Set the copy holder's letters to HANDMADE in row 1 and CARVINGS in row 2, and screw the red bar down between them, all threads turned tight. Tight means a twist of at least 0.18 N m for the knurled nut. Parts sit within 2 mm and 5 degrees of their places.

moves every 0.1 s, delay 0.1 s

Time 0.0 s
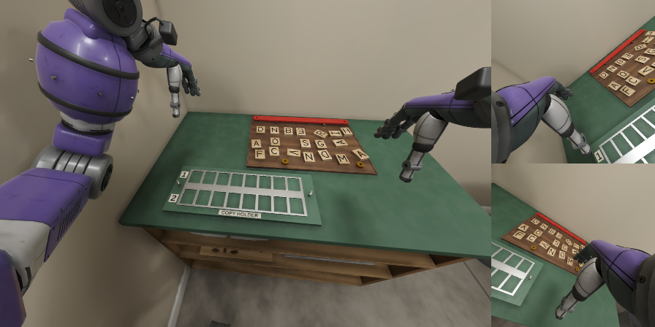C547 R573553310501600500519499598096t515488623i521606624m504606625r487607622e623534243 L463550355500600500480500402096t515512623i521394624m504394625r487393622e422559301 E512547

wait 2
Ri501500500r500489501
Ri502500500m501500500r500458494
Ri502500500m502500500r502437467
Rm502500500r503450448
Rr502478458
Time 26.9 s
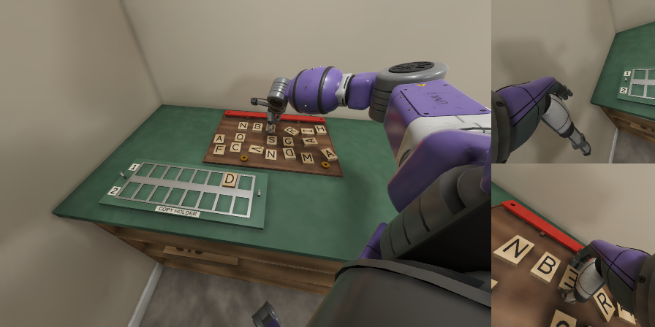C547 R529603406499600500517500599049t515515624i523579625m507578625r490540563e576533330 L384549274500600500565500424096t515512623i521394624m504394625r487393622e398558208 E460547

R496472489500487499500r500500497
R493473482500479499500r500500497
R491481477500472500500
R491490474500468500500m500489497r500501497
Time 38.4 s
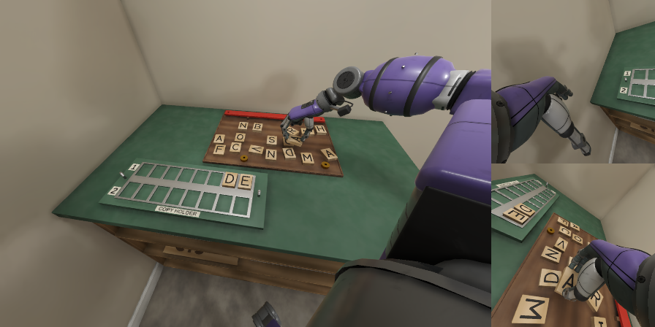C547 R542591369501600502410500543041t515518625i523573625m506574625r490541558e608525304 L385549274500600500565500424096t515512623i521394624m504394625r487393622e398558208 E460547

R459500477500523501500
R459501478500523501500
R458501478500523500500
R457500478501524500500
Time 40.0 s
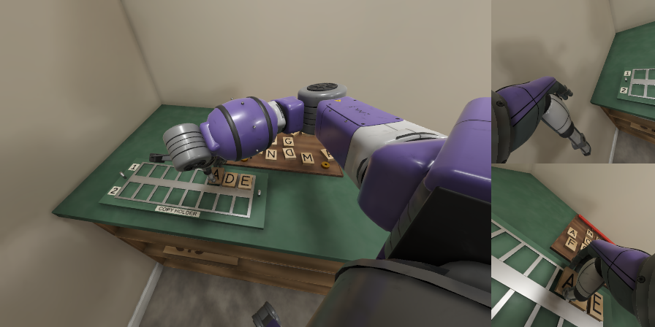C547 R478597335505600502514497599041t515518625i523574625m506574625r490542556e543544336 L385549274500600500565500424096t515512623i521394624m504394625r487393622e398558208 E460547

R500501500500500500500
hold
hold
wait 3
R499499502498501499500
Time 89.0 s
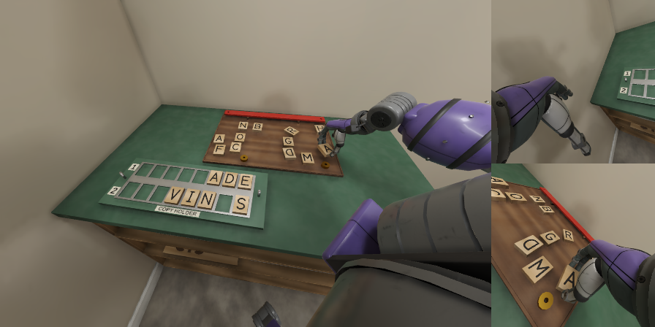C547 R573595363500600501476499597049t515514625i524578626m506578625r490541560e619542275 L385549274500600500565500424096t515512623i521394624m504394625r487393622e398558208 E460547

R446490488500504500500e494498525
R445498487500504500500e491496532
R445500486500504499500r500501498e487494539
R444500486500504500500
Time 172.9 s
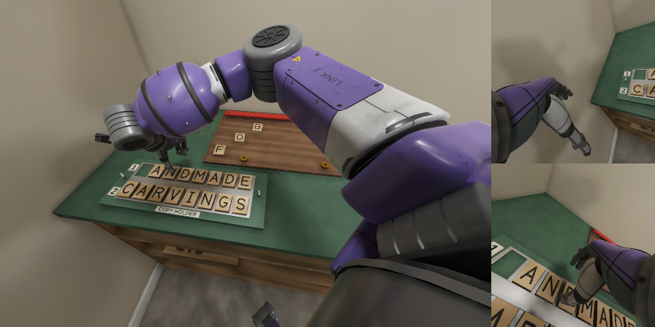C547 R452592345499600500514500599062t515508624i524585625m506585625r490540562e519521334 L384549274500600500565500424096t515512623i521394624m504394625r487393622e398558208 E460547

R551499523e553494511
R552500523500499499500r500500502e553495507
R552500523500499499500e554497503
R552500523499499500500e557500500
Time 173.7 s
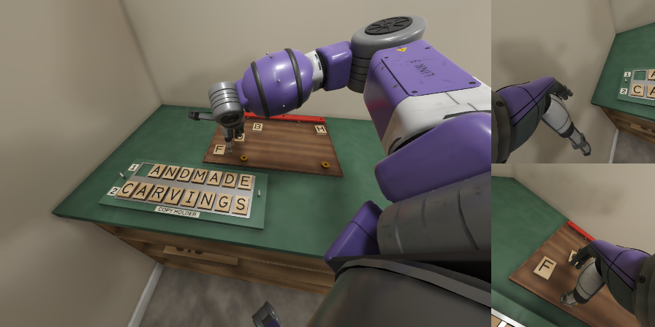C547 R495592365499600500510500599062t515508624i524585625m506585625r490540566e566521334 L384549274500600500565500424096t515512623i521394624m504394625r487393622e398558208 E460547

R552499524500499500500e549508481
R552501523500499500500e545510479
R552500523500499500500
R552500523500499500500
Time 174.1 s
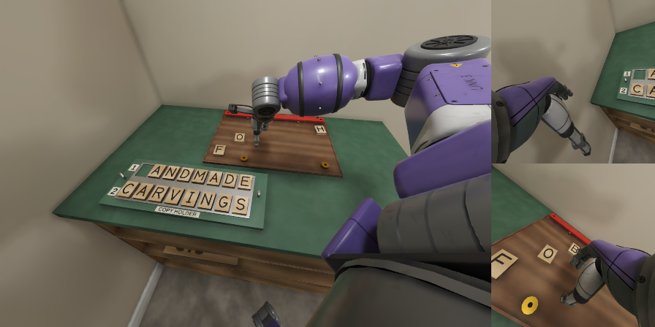C547 R517592375499600500508500600062t515508624i524585625m506585625r490540566e585525325 L384549274500600500565500424096t515512623i521394624m504394625r487393622e398558207 E460547

R553500523
R552500523500499500500
R552500523
R553500523501499499500
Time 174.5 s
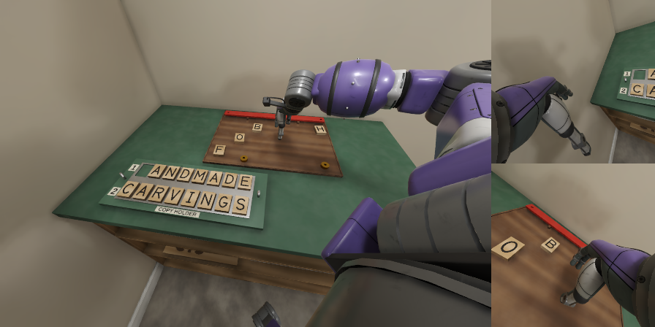C547 R536592384499600499507501600062t515508624i524585625m506585625r490540566e595529318 L384549274500600500565500424096t515512623i521394624m504394625r487393622e398558207 E460547

R552500523501499499500
R551500523500499500500e511509485
R551501523500499500500
R551504523501499500500
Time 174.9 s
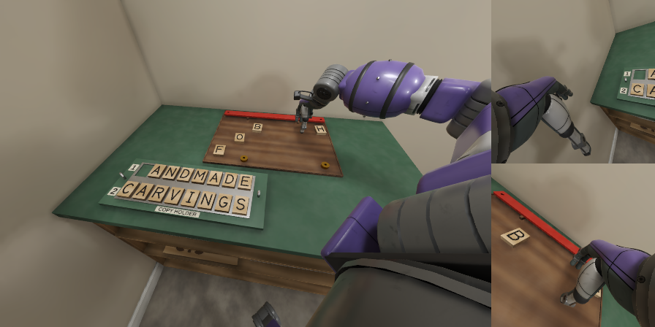C547 R559592394499600499506501600062t515508624i524585625m506585625r490540566e603532310 L384549274500600500565500424096t515512623i521394624m504394625r487393622e398558207 E460547

R551507522501499500500
R545512520500499500500
R539516517
R526513512501499499500
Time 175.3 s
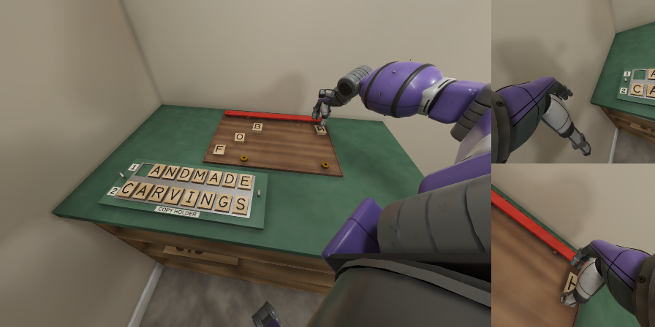C547 R580596403499600499504501600062t515508624i524585625m506585625r490540566e603532309 L385549274500600500565500424096t515512623i521394624m504394625r487393622e398558208 E460547

R515508506
R505503502
hold
hold
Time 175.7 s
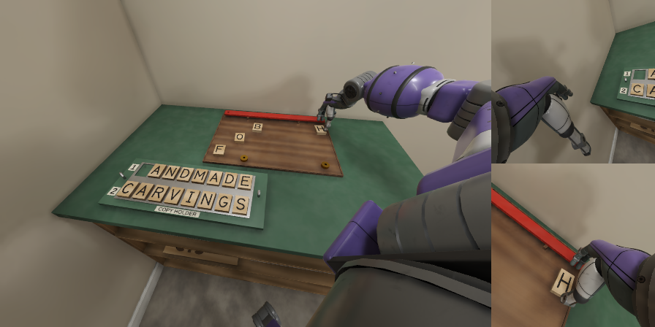C547 R585598405500600500503500600062t515508624i524585625m506585625r490540566e602532310 L385549274500600500565500424096t515512623i521394624m504394625r487393622e398558208 E460547

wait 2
R499502500
R498505499500501500500
R498510498500502500500
R498514498500502500500
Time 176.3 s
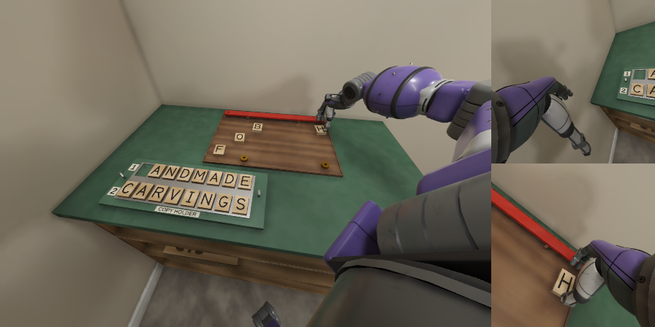C547 R584599405500600500504500600062t515508624i524585625m506585625r490540566e602532310 L385549274500600500565500424096t515512623i521394624m504394625r487393622e398558208 E460547

R499512498
R499507499500501500500
hold
R500501500
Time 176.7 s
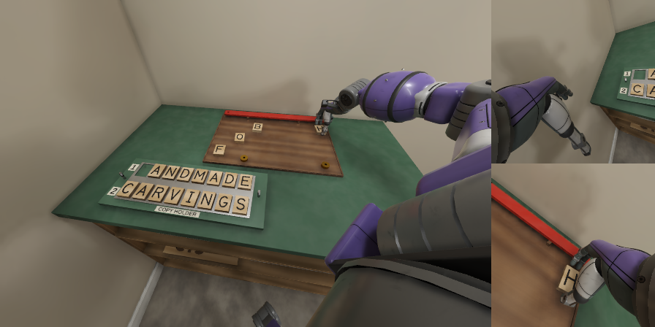C547 R583604404500600500506500600062t515508624i524585625m506585625r490540566e602532311 L385549274500600500565500424096t515512623i521394624m504394625r487393622e398558208 E460547

hold
hold
R500500500500499500500t500503500i500497500m500497500
R500500500500498500500t500505500i500494500m500495500
R500500500500498500500t500505500m500495500
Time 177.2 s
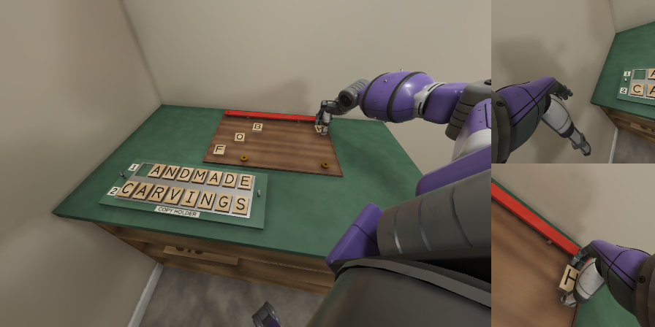C547 R583604404500600500506500600061t515509624i524585625m506585625r490540566e602532311 L385549274500600500565500424096t515512623i521394624m504394625r487393622e398558208 E460547

R500500500500498500500t500505500i500495500m500495500
Rt500504500i500495500m500495500
Rt500499500i500500501m500499500
Rt500508499i500498500m500497499
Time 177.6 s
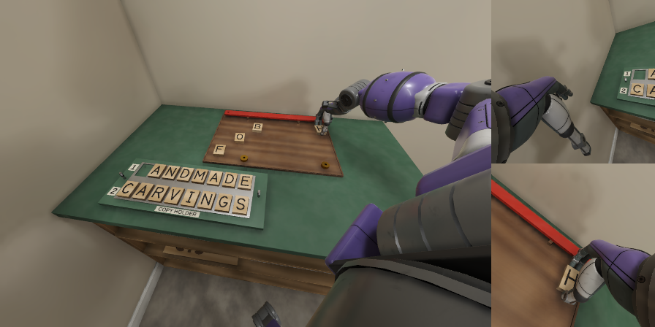C547 R583604404500600500503500600052t515512624i524579626m506579626r490540566e602532311 L385549274500600500565500424096t515512623i521394624m504394625r487393622e398558208 E460547

Rt501516498i499494499m500494498r500500497
Rt501522497i499490499m500491498
R499496500t501520497i499490499m500491498r500500497
R497491499t501521497i499488499m500489498r500500497
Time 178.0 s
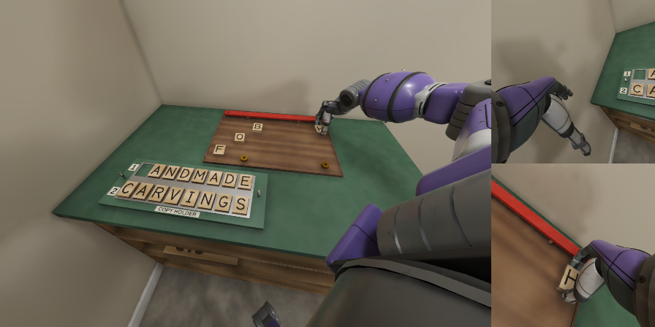C547 R583604404500600500503500600049t515515624i524578626m506579625r490540563e602532311 L385549274500600500565500424096t515512623i521394624m504394625r487393622e398558208 E460547

R488480496i499488498
R478473492r500500497
R466474488
R456480484500501500500t502522496i499490498r500501497
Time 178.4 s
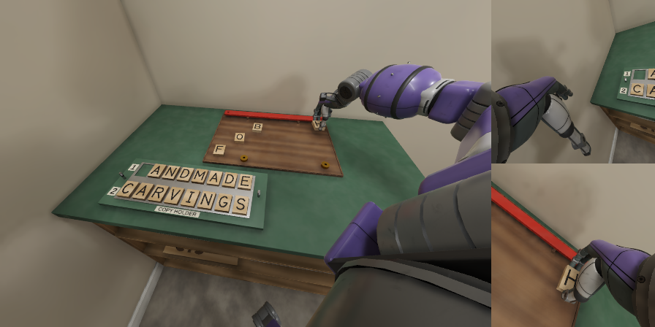C547 R577595402500600501503499600049t515514624i524577626m506578625r490540560e603532309 L385549274500600500565500424096t515512623i521394624m504394625r487393622e398558208 E460547

R450490482
R447496482499501499500
R448500482499501499500r500501499
R448501482
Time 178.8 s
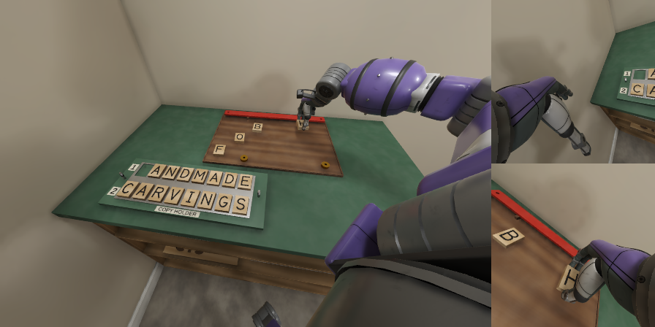C547 R556591394501600501505499600049t515514624i523578625m507578625r490541557e602531310 L385549274500600500565500424096t515512623i521394624m504394625r487393622e398558208 E460547

R447500482500501500500
R447500482r500501499
R448500482500501499500e475490523
R447501481e470488525
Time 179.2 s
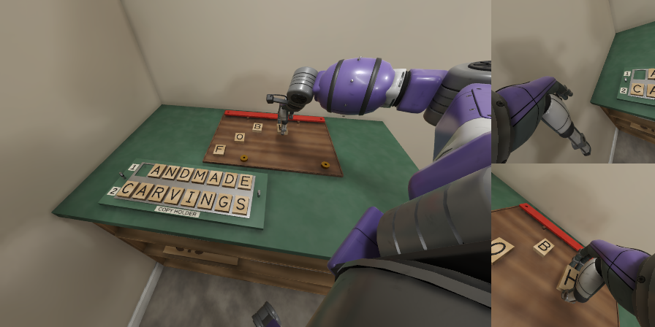C547 R534591386501600501506499600049t515514624i523578625m507578625r490542556e595529318 L385549274500600500565500424096t515512623i521394624m504394625r487393622e398558208 E460547

R448500482500501500500e468487523
R449501482
R447499482500501500500
R448500481
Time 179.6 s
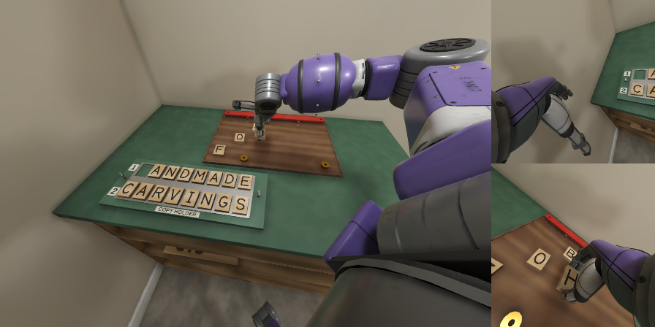C547 R509592378502600501508499600049t515514624i523578625m507578625r490543556e576524330 L384549274500600500565500424096t515512623i521394624m504394625r487393622e398558207 E460547

R448500481500501499500
R448500482e450493515
R447500482500501500500e447494512
R447500481500501500500e449495508
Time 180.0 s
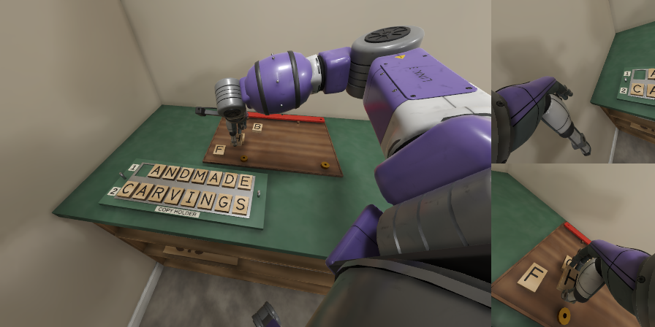C547 R490592371503600501509498600049t515514624i523578625m507578625r490543556e561523335 L384549274500600500565500424096t515512623i521394624m504394625r487393622e398558207 E460547

R448500481e447500505
R448499482500501500500e447501501
R449500482e447502497
R448499481501501500500e447501493
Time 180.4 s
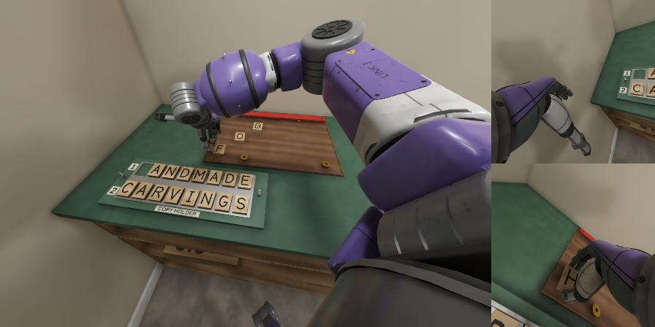C547 R468591363503600501511498599049t515514624i523578625m507578625r490543556e539522337 L385549274500600500565500424096t515512623i521394624m504394625r487393622e398558208 E460547

R449502481e448506490
R448500482e448505486
R448499482500501500500e447504481
R449500481
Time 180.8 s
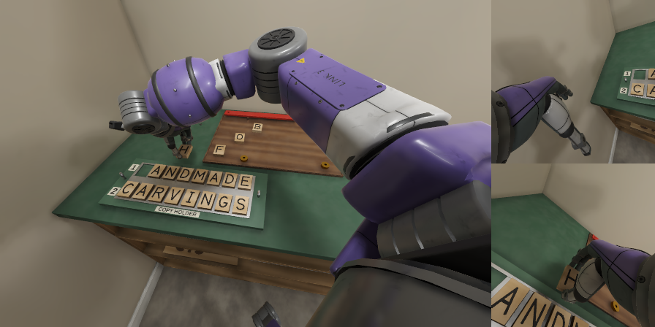C547 R446592355504600502512498599049t515514624i523578625m507578625r490543556e517523333 L384549274500600500565500424096t515512623i521394624m504394625r487393622e398558207 E460547

R449503481500501500500
R450507482
R454511484501500500500
R462513487501500500500
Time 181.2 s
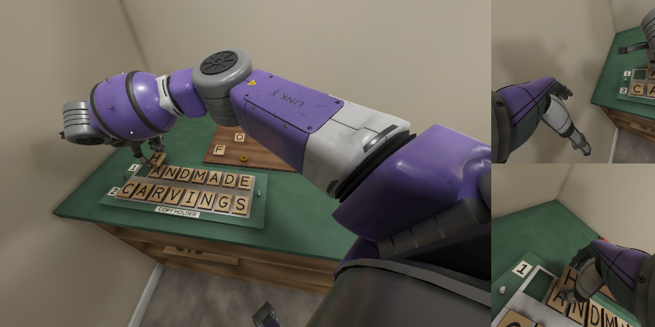C547 R424594347505600501513498599049t515514624i523578625m507578625r490543556e495528321 L384550274500600500565500424096t515512623i521394624m504394625r487393622e398558207 E460547

R474511491
R487507496
R496503500
R499501501501500500500
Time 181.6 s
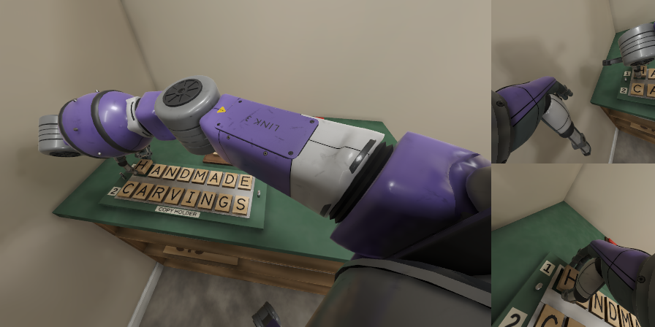C547 R415598343505600502514497599049t515514624i523578625m507578625r490543556e483534310 L384549274500600500565500424096t515512623i521394624m504394625r487393622e398558207 E460547

R500500501
hold
hold
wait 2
R499502501500501498500e495508494
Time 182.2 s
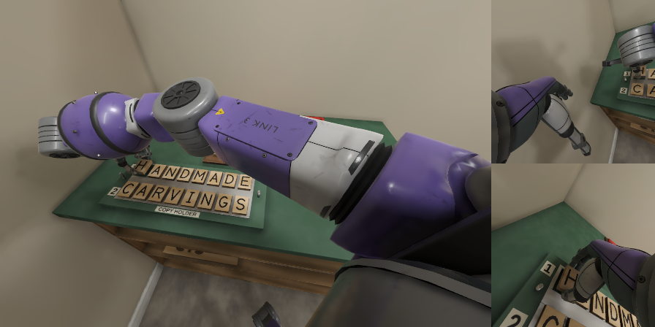C547 R415598343505600503514497599049t515514624i523578625m507578625r490543556e483534309 L384549274500600500565500424096t515512623i521394624m504394625r487393622e398558207 E460547

R498505501499502497500e491512487
R499508500e491511489
R500506500500501499500e497507494
R501507500e499507498
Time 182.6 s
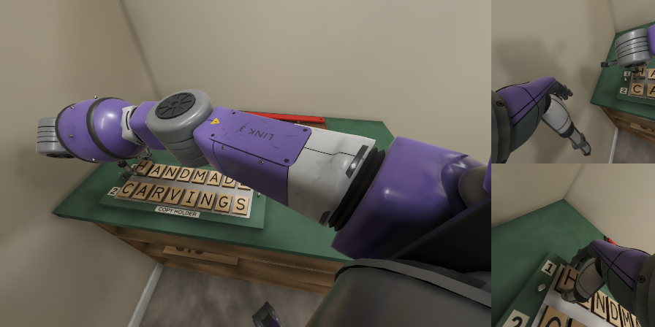C547 R414600344508600502515497599049t515514624i523578625m507578625r490543556e480539305 L384549274500600500565500424096t515512623i521394624m504394625r487393622e398558207 E460547

R500504500e500505499
Re501504500
hold
R499500499
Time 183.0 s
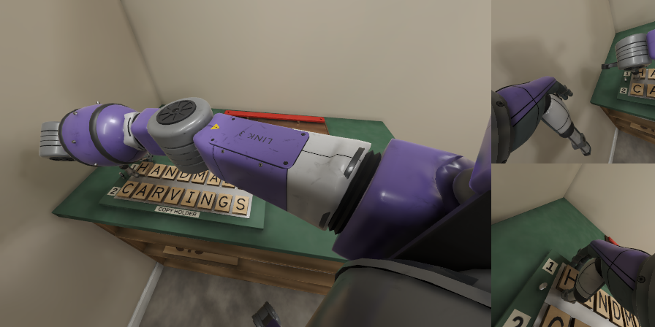C547 R414601343508600502516497599049t515514624i523578625m507578625r490543556e480540305 L384549274500600500565500424096t515512623i521394624m504394625r487393622e398558208 E460547

R497500498
R498501498500500501500e501505499
R500502499499500503500
R501502500498500504500
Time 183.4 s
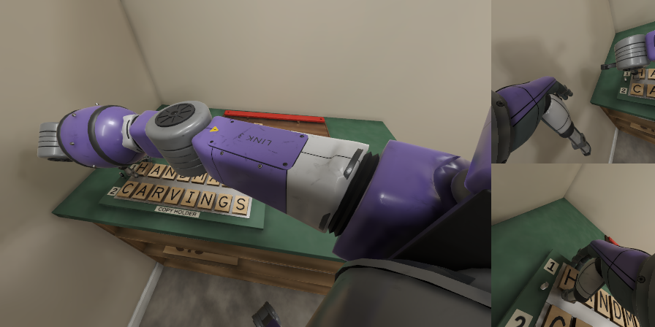C547 R414601343508600502516497599049t515515624i524578625m507578625r490543556e480541304 L384549274500600500565500424096t515512623i521394624m504394625r487393622e398558208 E460547

R502503501498500504500
hold
hold
hold
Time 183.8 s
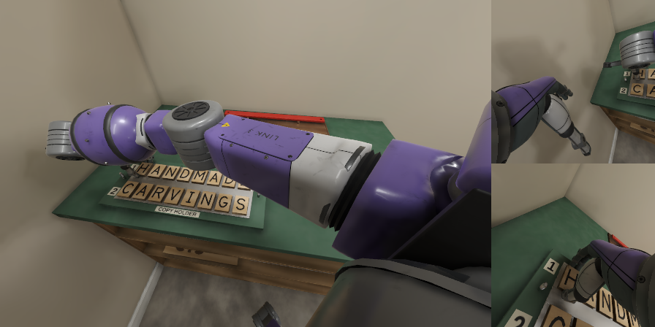C547 R414602343503600500516500599049t515515624i524578625m507578625r490543556e483542308 L384549274500600500565500424096t515512623i521394624m504394625r487393622e398558207 E460547

Rt501516498i500492500m499491498 L501500499
R500500500t500505500i500497500m500497500 L503500498e498497494
Rt500499500i500501500m500501500 L508500496e496494489
R500499500t500499500i500502500m500501500 L512500493e495492486
R501495500t500499500i500502500m500502500 L515500491e495492484
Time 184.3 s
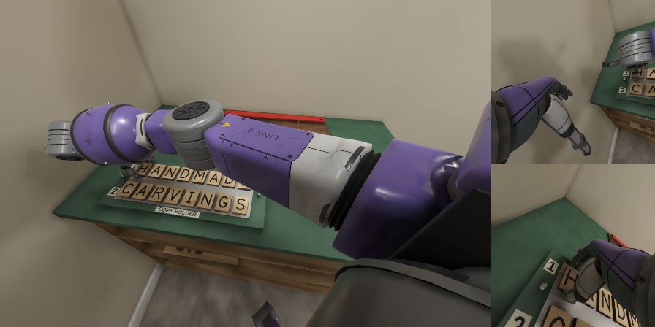C547 R414602343503600500516500599052t515513625i524579625m506579626r490543556e483542308 L387549273500600500565500424096t515512623i521394624m504394625r487393622e397556203 E460547

R503490502t500498500i500502500m500502500 L517499491e496491484
R511481506t500496500i500504500m500505500r500499502 L518500490e496490484
R520474510t500497500m500504500r500499505 L517500490e496490484
R532477517r500499505 L518500490e496490484
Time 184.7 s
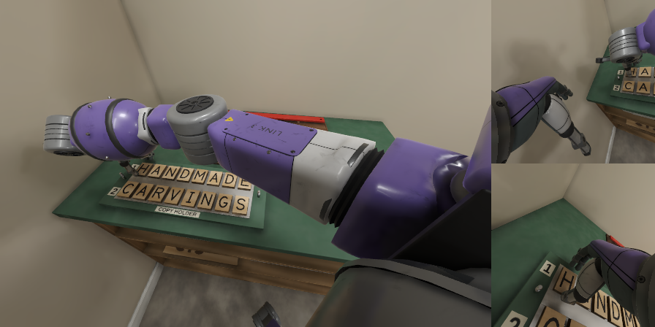C547 R416598344503600500516500599056t515511625i524582625m506582626r490542556e486539311 L393549269500600500565500424096t515512623i521394624m504394625r487393622e396553198 E460547

R541484522500499501500r500499506 L518499491e497488486
R546493524r500499505 L516500491e497488487
R549498525r500499504 L514500492e498488489
R549500525 L510500494e498490491
